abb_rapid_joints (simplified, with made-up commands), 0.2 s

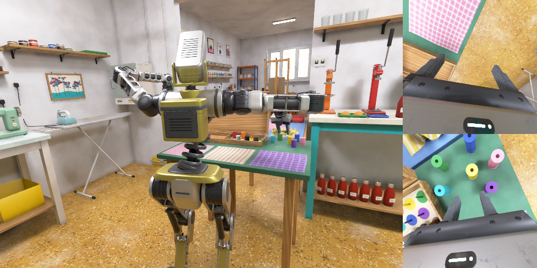R joints 68 81 -72 108 -116 74 60, 456 -445 93, 37 -21 -91, -49 -87 0, 44. L joints -34 130 42 104 121 -83 38, 413 280 243, 0 0 -100, 0 100 0, 110. Torso joints 364. Base. Camera -854 -284 399, 94 26 -23, 26 -97 -5
T_ROB_R: MoveAbsJ [67.9,80.7,-72.2,107.9,-116.1,73.9,59.7], v10, fine, tool0;
T_ROB_R: g_MoveTo 43.9;
T_ROB_L: MoveAbsJ [-34.2,129.8,42.4,104.3,121.3,-83.2,37.8], v10, fine, tool0;
T_ROB_L: g_MoveTo 110.0;
Set_torso [364.1];
Set_base [0.0,0.0,0.0];

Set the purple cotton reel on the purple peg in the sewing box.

T_ROB_R: MoveAbsJ [66.8,83.8,-71.8,104.2,-114.3,71.1,56.2], v200, fine, tool0;
T_ROB_R: g_MoveTo 46.9;
Set_base [-0.1,0.0,0.0];
